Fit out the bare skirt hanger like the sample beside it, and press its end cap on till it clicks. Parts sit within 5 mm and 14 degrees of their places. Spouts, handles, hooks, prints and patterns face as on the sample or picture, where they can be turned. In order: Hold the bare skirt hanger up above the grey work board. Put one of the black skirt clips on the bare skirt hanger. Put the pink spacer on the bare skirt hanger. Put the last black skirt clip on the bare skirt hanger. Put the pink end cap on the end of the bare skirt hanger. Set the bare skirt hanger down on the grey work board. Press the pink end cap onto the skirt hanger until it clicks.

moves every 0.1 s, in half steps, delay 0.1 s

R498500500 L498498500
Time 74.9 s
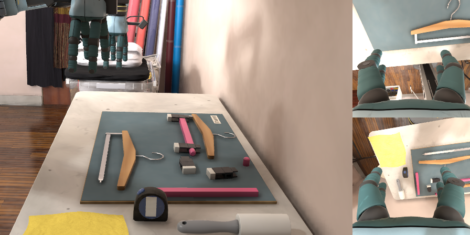C518 R460540464500600500503500600112t519434631i519566631m481566631r481434631e408497409 L460561571500600500497500400112t519566631i519434631m481434631r481566631e407516625

B501500504
B504501515
R498498500 B509502530
B514503544
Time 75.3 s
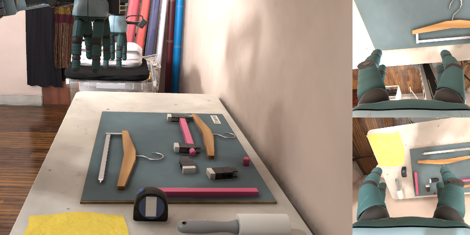C518 R463540469500600500499500600112t519434631i519566631m481566631r481434631e414497412 L459560575500600500501500400112t519566631i519434631m481434631r481566631e404516628

B518503556
R500500502 B520504566
B522505574
B523506577
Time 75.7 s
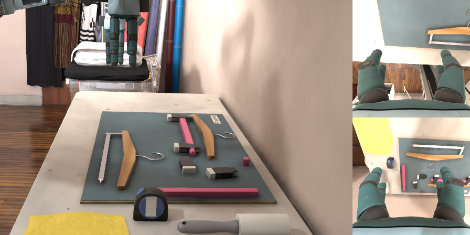C518 R478540492500600500481500598112t519434631i519566631m481566631r481434631e438497428 L454561596500600500519500402112t519566631i519434631m481434631r481566631e391516638

B523506578
L498500500 B522505574
B521504568
B518504559
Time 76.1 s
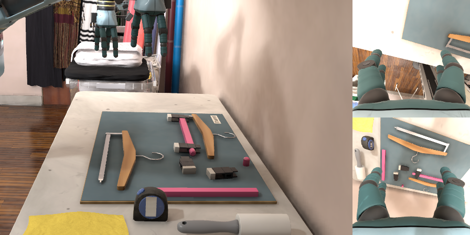C518 R488540523500600500461500592112t519434631i519566631m481566631r481434631e463497451 L443561620500600500539500408112t519566631i519434631m481434631r481566631e372516647

B514503548
B510502534
B506501519
hold
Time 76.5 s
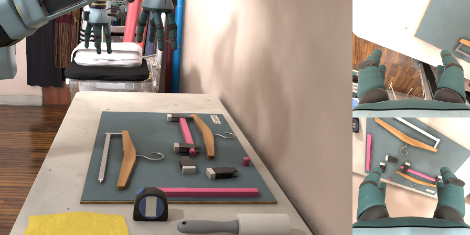C518 R491540539500600500451500587112t519434631i519566631m481566631r481434631e474497465 L436561631500600500549500413112t519566631i519434631m481434631r481566631e362516650

hold
hold
hold
hold
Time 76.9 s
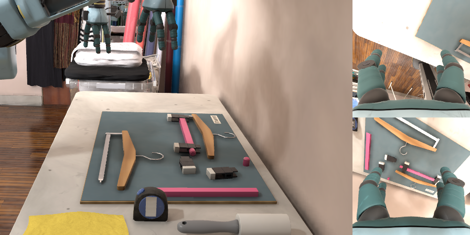C518 R491540539500600500451500587112t519434631i519566631m481566631r481434631e474497465 L436561630500600500549500413112t519566631i519434631m481434631r481566631e362516650

R504504496500492500500t500506500i500494500m500494500r500506500 L503504492500506500500t500494500i500506500m500506500r500494500
R509512491500482500500t500512500i500488500m500488500r500512500 L506506481500512500500t500488500i500512500m500512500r500488500
R520524482500464500500t500512500 L514514462500524500500t500488500i500512500m500512500r500488500
R531536474500448500500t500511500i500489500m500489500r500511500 L522522447500536500500t500489500i500511500m500511500r500489500
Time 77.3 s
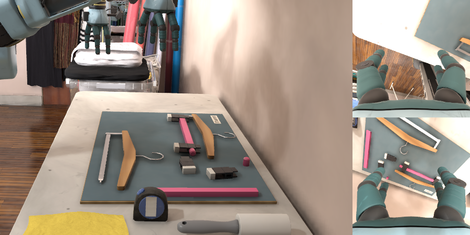C518 R492542538500600500443500582095t519445631i519556632m481556632r481444632e474499464 L437562628500600500543500410096t519556631i519444631m481444631r481557631e364517650

R542548467500428500500t500511500i500489500m500489500r500511500 L530530430500548500500t500489500i500511500m500511500r500489500
R550556460500416500500t500511500i500489500m500489500r500511500 L535536417500556500500t500489500i500511500m500511500r500489500
R554562458500408500500t500511500i500489500m500489500r500511500 L536538411500560498500t500489500i500511500m500511500r500489500
R555564455500406498500t500511500i500490500m500490500r500510500 L538540409500560498500t500489500i500511500m500511500r500489500
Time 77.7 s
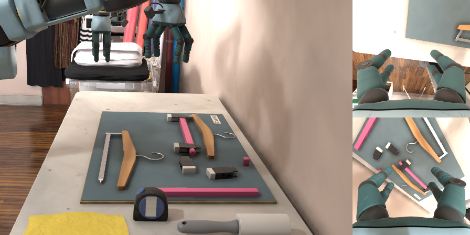C518 R501551532499600500413499549070t519458631i519544632m481544632r481456632e475505460 L443568615499600500514500401071t519542631i519456631m481456631r481544631e374518648

R554564458500406498500t500511500i500489500m500489500r500511500 L538540409500560498500t500489500i500511500m500511500r500489500
R554562458500404498500t500505500i500489500m500489500r500511500e500528480 L536540409498562500500t500488500i500511500m500511500r500489500
R554562458502404500500t500505500i500496500m500496500r500504500 L538540409498562500500t500495500i500511500m500511500r500489500e574508463
R554562458500404500500i500495499m500495499r500505499 L536538411498562500500t500495500i500505500m500505500r500495500
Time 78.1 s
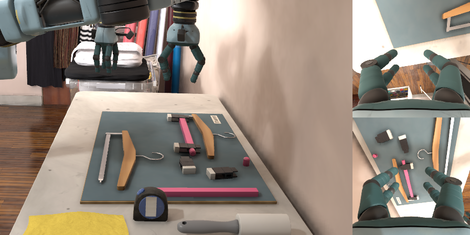C518 R510562525499600500400499494050t519467632i519533632m481533632r481467632e476510457 L450575600499600500478500403046t519530631i519468632m481468632r481532632e387520643

R555564457500406498500t500505499i500495499m500495499r500505499 L538538411500562498500i500505500m500505500r500495500
R555564457500406498500t500502500i500497500m500497500r500503500 L536538411500562498500t500494499i500506499m500506499r500494499
R555562457502404498500t500505499i500493499m500493499r500507499 L538540411500562498500t500499499i500502499m500502499r500498499
R554562460502404498500t500499500i500500501m500499500r500500501 L538540411498560498500i500501500m500501500r500499500
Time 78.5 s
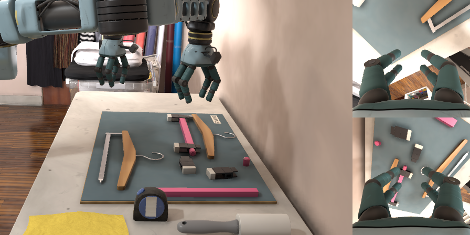C518 R520574517499600500419499442042t519471631i519529631m481529631r481471631e476516455 L457582584499600501444500417036t519525631i519474631m481474631r481526631e399523634

R554562460502404498500i500501500m500501500r500499500 L538540411498560498500
R554562460500404498500 L538538411498560498500
R554562460500404498500e508518517 L536538413500562498500t500500501
R554562460500406498500e506520517 L536540413500562498500
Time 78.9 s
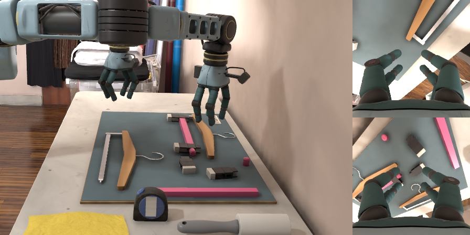C518 R530585510499600500463499407044t519470631i519530631m481530631r481470631e477520456 L464589569499600500418499443038t519527631i519473631m481473631r481527631e410526623

R550562462500410498500 L535542417500558498500
R544562467500418498500 L532544424498554498500
R535558474500434498500 L527542438498544498500
R526550481502452498500 L519540456498532498500
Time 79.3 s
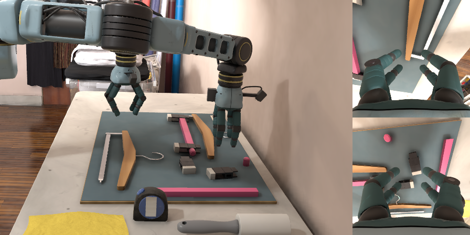C518 R539596504499600500511500401044t519470631i519530631m481530631r481470631e478525460 L470596555499600500404499472038t519527631i519473631m481473631r481527631e417530610

R513538488502472498500 L509534475500518498500
R504526496500486498500 L503526490
L500514496500504498500
hold
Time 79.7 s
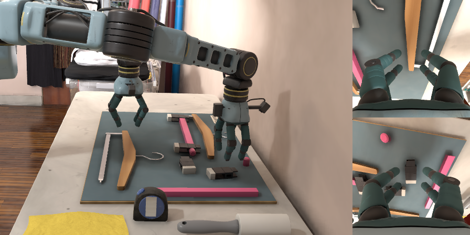C518 R541601503500600500524500403044t519470631i519530631m481530631r481470631e479527461 L471601552500600500402500481038t519527631i519473631m481473631r481527631e418533606

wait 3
R498498500
L496498502
L494496503
hold
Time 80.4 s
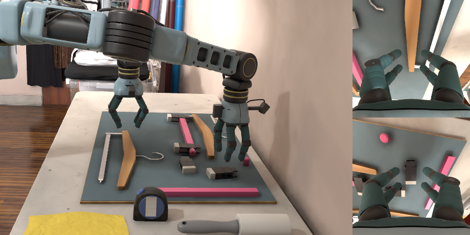C518 R541602503500600500524500403044t519470631i519530631m481530631r481470631e479527461 L471602552500600500402500481038t519527631i519473631m481473631r481527631e418533606

R496498500
hold
hold
R496506500 L498508500
R496518500 L498520500
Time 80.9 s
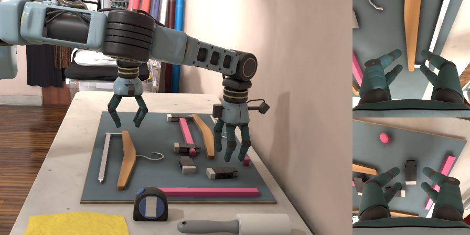C518 R541602503500600500524500403044t519470631i519530631m481530631r481470631e479527461 L471601552500600500402500481038t519527631i519473631m481473631r481527631e418533606

R494536501 L496538500
R494548501 L496550500
R494554501 L496554500
R496550500 L498550500
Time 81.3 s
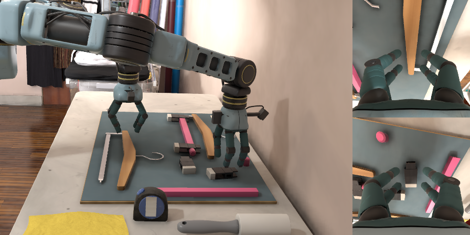C518 R540608503500600500524500403044t519470631i519530631m481530631r481470631e479531463 L471608552500600500402500481038t519527631i519473631m481473631r481527631e418537605

R496538500 L498540502
R496526500 L498528500
hold
R496504500 L496506500
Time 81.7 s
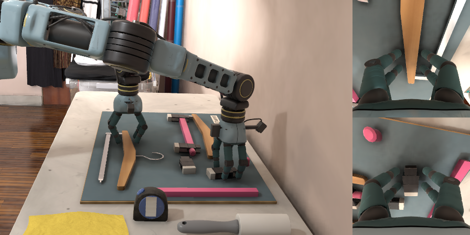C518 R540615503500600500524500403044t519470631i519530631m481530631r481470631e479533465 L471615552500600500402500481038t519527631i519473631m481473631r481527631e418539603

hold
hold
R498498500
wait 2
Lt500500499
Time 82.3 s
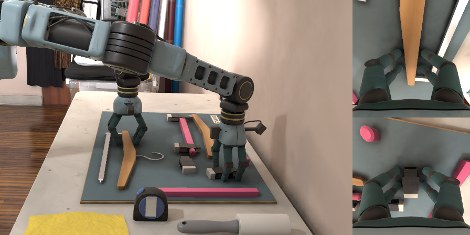C518 R540615503500600500524500403044t519470631i519530631m481530631r481470631e479534465 L471615552500600500402500481038t519527631i519473631m481473631r481527631e418539603

Li500500499
R496496500
R494496501 Lm500500499
R494496501500502500500
Lt500500501
hold
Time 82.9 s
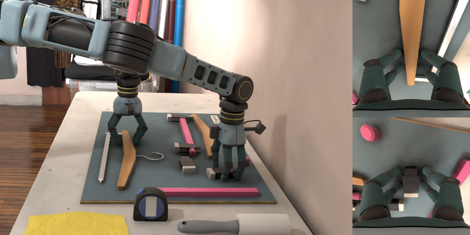C518 R540615503500600500523500403044t519470631i519530631m481530631r481470631e479533464 L471615552500600500402500481038t519527631i519473631m481473631r481527631e418539603

hold
Rt500505500i500495500m500495500r500505500 Lt500495500i500504501m500504501r500494500
Lt500494500
R498498502t500505500i500495500m500495500r500505500
Rt500505500i500495500m500495500r500505500 Lt500494500i500505500m500505500r500494500
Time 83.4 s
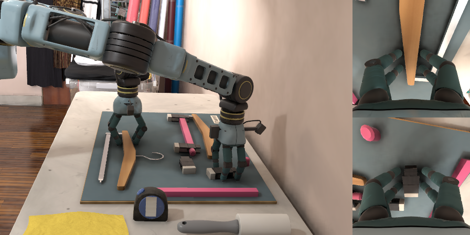C518 R540615503500600500523500403037t519474631i519527631m481526631r481473631e479533464 L471615552500600500402500481031t519523631i519476631m481476631r481523631e418539603

Rt500505500i500495500m500495500r500505500 Lt500494500i500506500m500506500r500494500
Rt500505500i500495500m500495500r500505500 L498500502t500499500r500494500
Rt500505500i500495500m500495500r500505500 Li500501500m500506500r500494500
Rt500505500i500495500m500501500r500500499 Lt500493497i500509497m500508497r500492497
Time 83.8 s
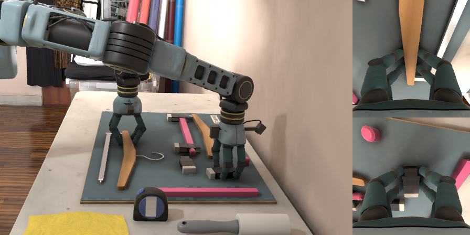C518 R540615503500600500523500403025t519480631i519521631m481522631r481477631e479533465 L471615552500600500402500481025t519520632i519479632m481480632r481518632e418539603

Rt500505500i500495500m500501500r500500499 Lt500481492i500525489m500524489r500475488
Rt500505500i500495500 Lt500472486i500538478m500537478r500462476
Rt500505500i500495500 Lt500471485i500542474m500540474r500460473
Rt500505498i500491497m500490497r500508498 Li500541474
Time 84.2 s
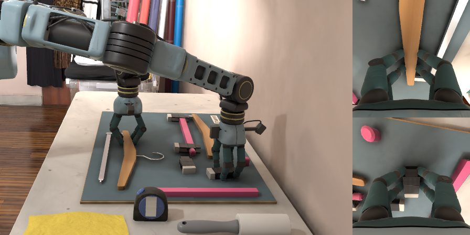C518 R540615503500600500523500403017t519484631i519517632m481524632r481477631e479533465 L471615552500600500402500481021t519517630i519480631m481482631r481516631e418539603

Rt500515492i500475487m500473489r500525490
Rt500525485i500462475m500461478r500538479
Rt500526485i500461473m500460476r500540477
hold
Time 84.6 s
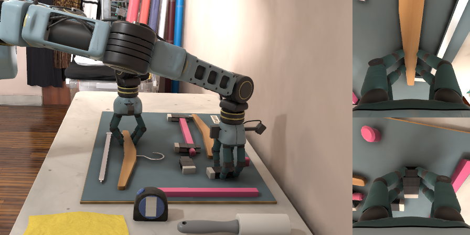C518 R540615503500600500523500403011t519487629i519514630m481520630r481481630e479533465 L471615552500600500402500481020t519517630i519481631m481482631r481515631e418539603

Rr500538477
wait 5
R496490500 L498496500
R492480499 L498492500
R481464496 L498484500
R467452492 L496476500
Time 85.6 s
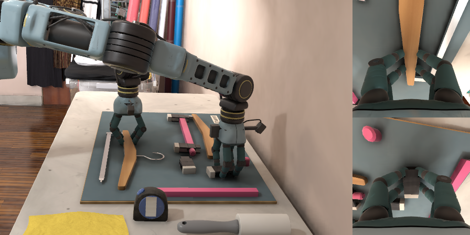C518 R540614503500600500523500403010t519488629i519514630m481520630r481481630e479532463 L471615552500600500402500481020t519517630i519481631m481482631r481515631e418539604

R446444486500502500500 L496468500
R427440482500504500500 L498462502
R413438478500506502500 L502460504
R405440477500506502500 L507458509
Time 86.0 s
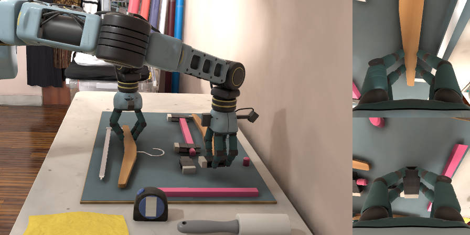C518 R531605500501600500522500402010t519488629i519514630m481520630r481481630e474527450 L471610552500600501402500481020t519517630i519481631m481483631r481515631e418536605

R401440475500506502500 L516460514496500498500
R399442475500506502500 L523462522
R399442475498506502500t500523487i500463475 L529466527
R399444475498506504500 L534468530496500500500
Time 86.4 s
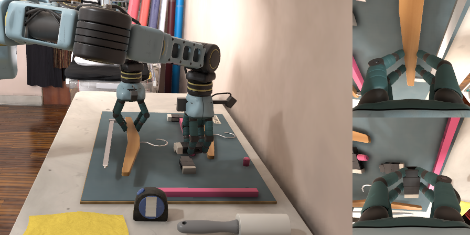C518 R512593495501600500518500402010t519488629i519514630m481520630r481481630e466524436 L475603555500600500402500481020t519517630i519481631m481482631r481515631e418534606

R401450475498506504500 L536472532
R401460475498506504500 L536472532494498499500
R398482473498506502500 L531476527
R396502474498506502500 L525480523
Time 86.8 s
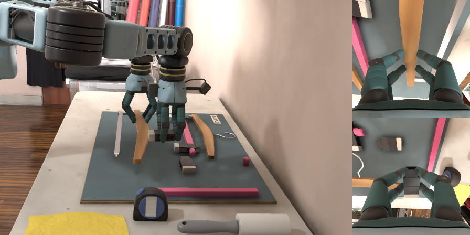C518 R498587492500600500515500401010t519488629i519514630m481520630r481481630e456524426 L481599560500600498402499480020t519517630i519480631m481483631r481515631e419532605

R401524477500506502500 L518484516
R409538480500506504500 L511488511
R426546488 L505492507
R445546494e479510488
